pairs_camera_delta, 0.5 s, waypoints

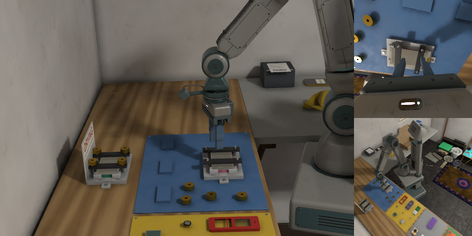R 108 63 1435, 4 92 38, -23 -36 90, 40. Camera 1484, -5 -92 -38

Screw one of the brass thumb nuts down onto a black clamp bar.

position x=-65 y=+47 z=-94 rotation rx=-2.1 ry=-46.3 rz=-19.2 grip=-1
